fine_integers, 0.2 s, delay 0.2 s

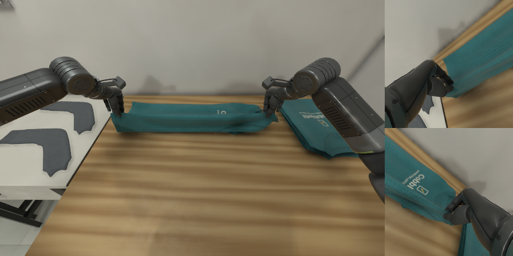R 611 -295 106, -2 -1 -100, 100 -1 -2, 0, tips 14 36 125, 17 51 126, 4 51 126, -12 47 122, -28 49 109. L 616 285 106, -1 1 -100, -100 0 1, 0, tips 11 -37 125, 18 -51 126, 5 -51 126, -12 -47 122, -28 -49 109. Base. Head 0 35. Camera 166 0 464, 71 0 -70, 0 -100 0
61148,-29463,10573,-22238,-22034,289,4,1383,3630,12541,1673,5142,12556,416,5125,12601,-1230,4747,12200,-2763,4896,10934,61613,28491,10569,22126,-22223,-210,0,1148,-3727,12492,1787,-5073,12554,465,-5110,12578,-1217,-4728,12196,-2784,-4903,10911,0,0,0,-12,6114

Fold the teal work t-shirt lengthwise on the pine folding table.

57183,-29456,7601,-22169,-21935,473,0,1728,6335,11480,1928,3609,11921,469,4350,12202,-1228,4758,12193,-2751,4971,10933,57672,28553,7615,22050,-22143,-403,0,1737,-6239,11504,1997,-3622,11932,495,-4375,12220,-1215,-4739,12191,-2775,-4900,10912,16,1,-1,-27,6118
